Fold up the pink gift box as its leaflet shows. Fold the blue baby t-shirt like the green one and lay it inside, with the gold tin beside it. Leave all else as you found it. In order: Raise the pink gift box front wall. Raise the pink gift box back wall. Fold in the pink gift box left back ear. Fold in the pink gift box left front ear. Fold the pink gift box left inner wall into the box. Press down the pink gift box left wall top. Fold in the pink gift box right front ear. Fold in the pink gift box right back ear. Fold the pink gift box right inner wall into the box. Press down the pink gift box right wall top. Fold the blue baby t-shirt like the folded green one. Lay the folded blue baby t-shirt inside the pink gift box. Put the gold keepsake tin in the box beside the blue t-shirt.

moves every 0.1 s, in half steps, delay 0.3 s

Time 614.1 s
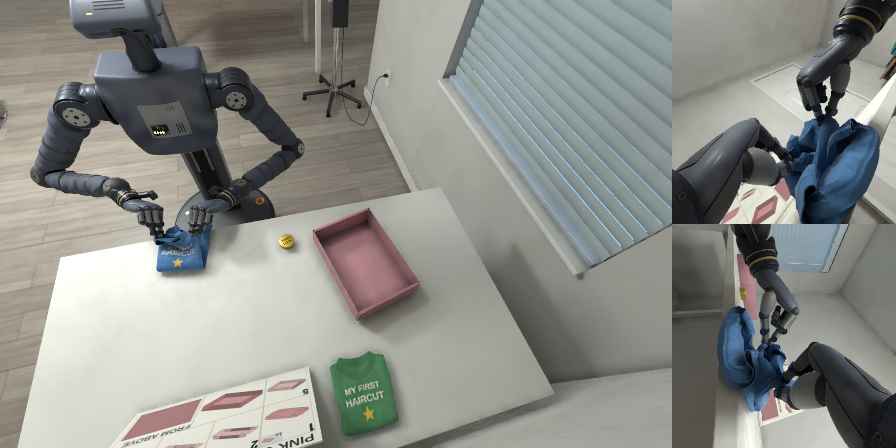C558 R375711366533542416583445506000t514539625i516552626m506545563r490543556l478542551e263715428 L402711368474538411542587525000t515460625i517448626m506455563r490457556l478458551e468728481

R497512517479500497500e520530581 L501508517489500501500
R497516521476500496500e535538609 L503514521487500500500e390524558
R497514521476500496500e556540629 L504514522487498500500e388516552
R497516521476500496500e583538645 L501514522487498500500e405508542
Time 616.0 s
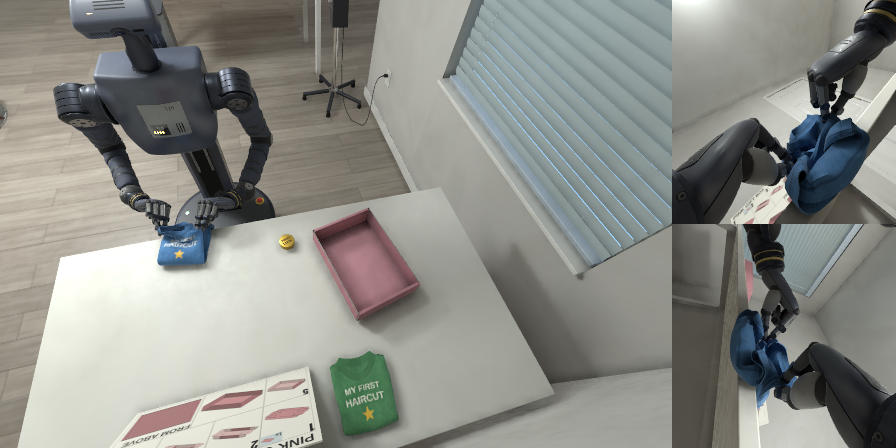C558 R374716374535509407580445524000t514539625i516552626m506545563r490543556l478542551e290728476 L403715376475521406542590509000t515460625i517448626m506455563r490457556l478458551e433734501

Rt501487500i498515500m500498505 Lt501514500i499486499m500500503
Rt500493500i499507500m500499504r500500502l500499504 Lt500508501i499493500m500500502
Rm500500502l500500502 Lt500502500m500500502l500500502
Rr500500502 Lm500500502r500500501
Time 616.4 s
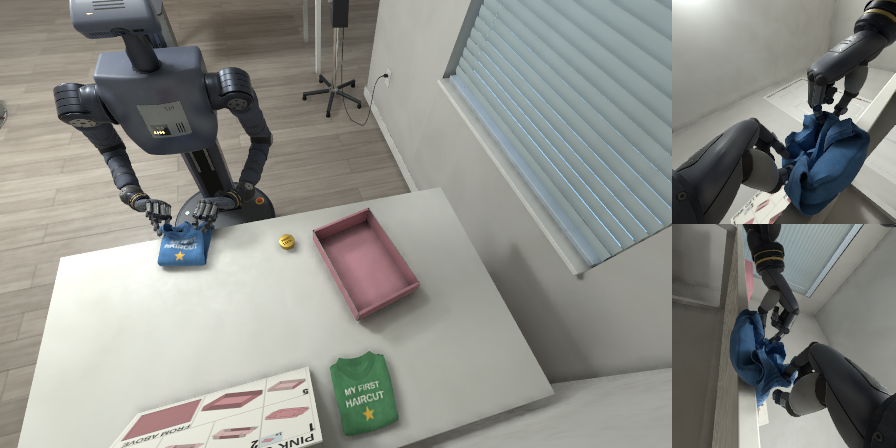C558 R374715374535509407580445524003t515534624i516560625m506544569r490540562l479540555e290728476 L403715376475521406542590509003t515466624i516440626m506456570r490459561l479460555e433734501

Ri500499500m500501502r500500502 Li500501500m500500502
Rr500500502 Lm500500502
hold
Lm500500501
hold
R499500503 L501498502
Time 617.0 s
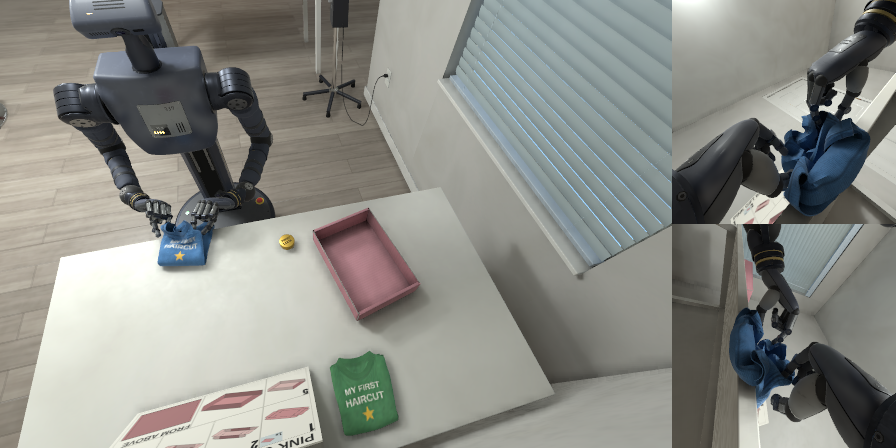C558 R374715374535509407580445524013t515527624i515566625m507543574r490540566l478539560e290728476 L403715376475521406542590509013t515473624i515433626m507456573r490460566l479461560e433734501

R499500507 L505492506e518496505
R496498511 L507488510e527494510
R497498512 L506490513e525494511
R495500513 L507492515
R493500514 L508490516
R492500517 L507492519
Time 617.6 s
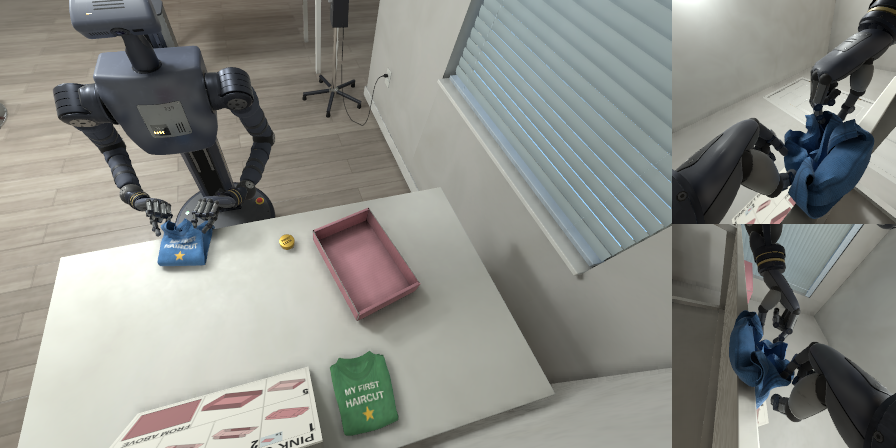C558 R374715375535509407580445524013t515527624i515566625m507544575r490540566l478539560e290727477 L403713377475521405542590509013t515473624i515433626m507457574r490460566l479461560e436733502

R493500519 L506494522
R491500519 L507494525
R490500520 L506494528
R489500523 L505496531
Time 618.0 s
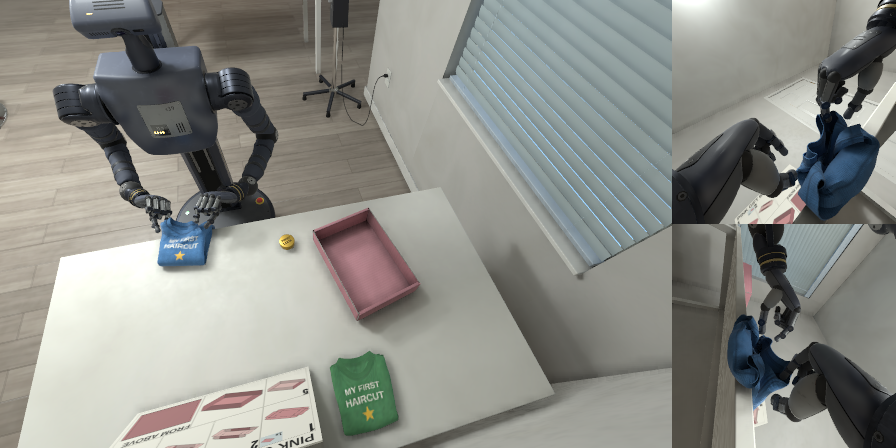C558 R372715378535509407580445524013t515527624i515566625m507544575r490540566l478539560e290725482 L405712380475521406542590509013t515473624i515433626m507457574r490460566l479461560e439731505

R488500526e490478527 L505496535
R487500528e486476526 L505496540
R487500528e495474531 L503498540
R490500520e501480526 L503498530
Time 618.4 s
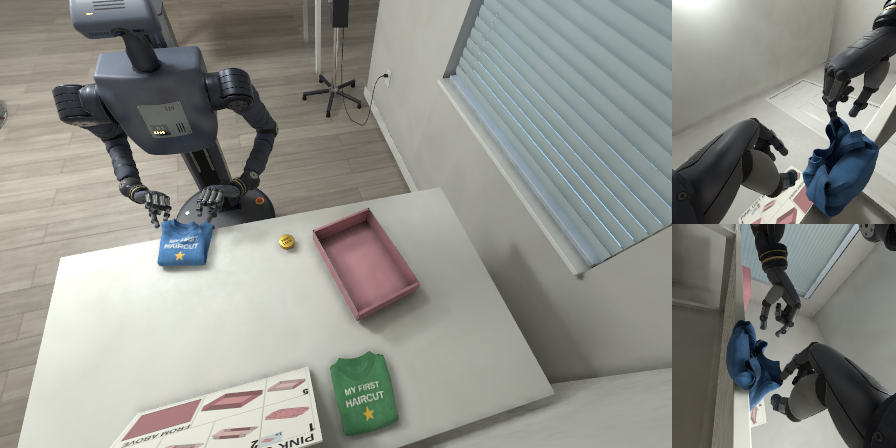C558 R371715382535509407580445524013t515527624i515566625m507544575r490540566l478539560e291722488 L406711386475521406542590509013t515473624i515433626m507457574r490460566l479461560e439728511

R495500509e501490513
Re501498502 L501500502
hold
hold
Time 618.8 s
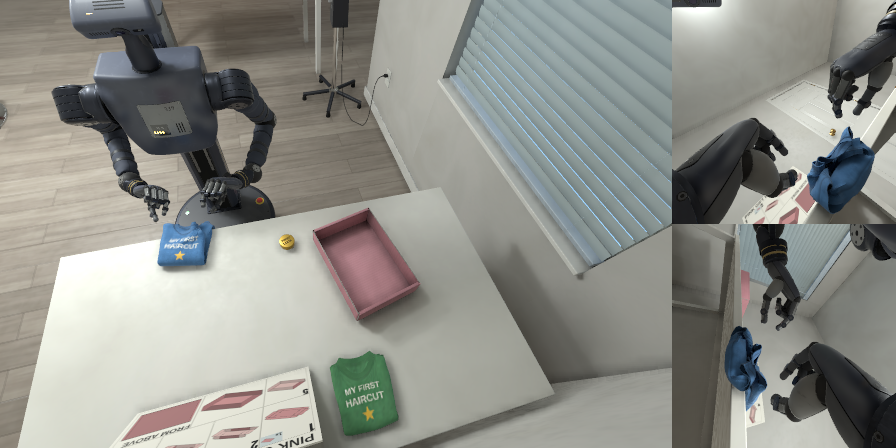C558 R368715388535509407580445524013t515527624i515566625m507544575r490540566l478539560e289717494 L407710394475521406542590509013t515473624i515433626m507457574r490460566l479461560e436724519

hold
hold
hold
hold
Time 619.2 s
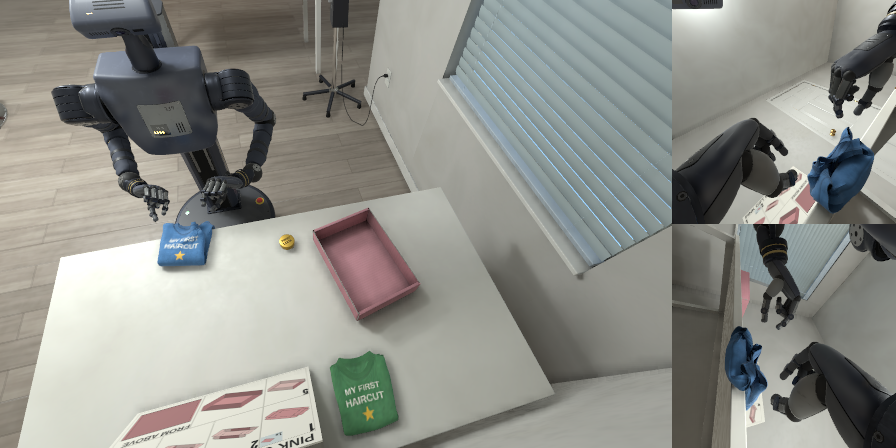C558 R368715389535509407580445524013t515527624i515566625m507544575r490540566l478539560e289716494 L407710395475521405542590509013t515473624i515433626m507457574r490460566l479461560e436723520

hold
Lt499505501i500493501m499500505r500501501
Lt499517502i500483502m499496523r500501515l501502506
Lt500530501i501470501m497474544r498488541l501499528
Lt500533498i504472499m496451544r496455553l497473547
Lt501524496i506479496m498442527r496441539l492444539
Lt500512497m501466508r499446515l492443517
Lm502481500l497463498
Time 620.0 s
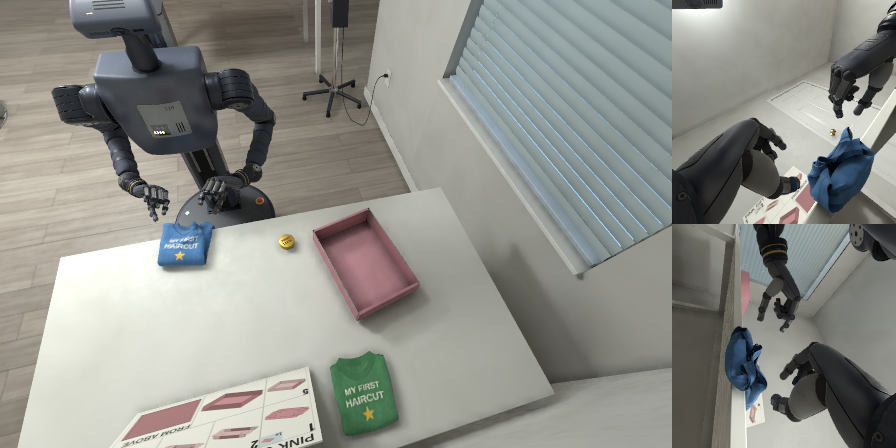C558 R368715389535509407580445524013t515527624i515566625m507544575r490540566l478539560e289716494 L407710395475521406542590509039t515488627i515416628m505453598r490461584l480464569e436723520

Lr501487498l500485495
Ll500491495
Rt500499501i500503501m500500501 Lm500498500
Rt500490502i500513502m499501513
